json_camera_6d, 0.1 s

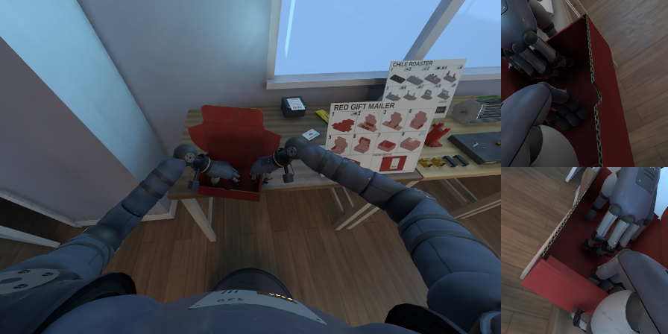R 44 63 680, 3 62 78, -99 -10 12, 4, tips 17 39 122, 21 58 124, 4 59 124, -12 63 120, -27 60 108. L -100 78 687, 0 61 79, -98 14 -11, 56, tips 13 -13 124, 20 -84 125, 3 -84 125, -12 -85 122, -27 -87 109. Base. Head 5 52. Camera 1405, 0 -62 -79
{"right": {"position": [0.044, 0.063, 0.680], "rotation": [-0.156, 0.777, -0.610, -0.987, -0.102, 0.123], "gripper": 0.004, "thumb": [0.017, 0.039, 0.122], "index": [0.021, 0.058, 0.124], "middle": [0.004, 0.059, 0.124], "ring": [-0.012, 0.063, 0.120], "little": [-0.027, 0.060, 0.108]}, "left": {"position": [-0.100, 0.078, 0.687], "rotation": [0.179, 0.782, -0.597, -0.984, 0.141, -0.110], "gripper": 0.056, "thumb": [0.013, -0.013, 0.124], "index": [0.020, -0.084, 0.125], "middle": [0.003, -0.084, 0.125], "ring": [-0.012, -0.085, 0.122], "little": [-0.027, -0.087, 0.109]}, "base": [0.000, 0.000, 0.000], "head": [0.088, 0.906]}

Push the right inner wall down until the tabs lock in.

{"right": {"position": [0.043, 0.057, 0.677], "rotation": [-0.157, 0.777, -0.610, -0.987, -0.103, 0.124], "gripper": 0.000, "thumb": [0.019, 0.066, 0.109], "index": [0.020, 0.040, 0.117], "middle": [0.005, 0.051, 0.121], "ring": [-0.012, 0.061, 0.120], "little": [-0.028, 0.060, 0.108]}, "left": {"position": [-0.103, 0.090, 0.696], "rotation": [0.175, 0.774, -0.608, -0.984, 0.127, -0.122], "gripper": 0.057, "thumb": [0.015, -0.011, 0.124], "index": [0.021, -0.083, 0.125], "middle": [0.004, -0.083, 0.125], "ring": [-0.013, -0.085, 0.122], "little": [-0.027, -0.087, 0.109]}, "base": [0.000, 0.000, 0.000], "head": [0.087, 0.905]}
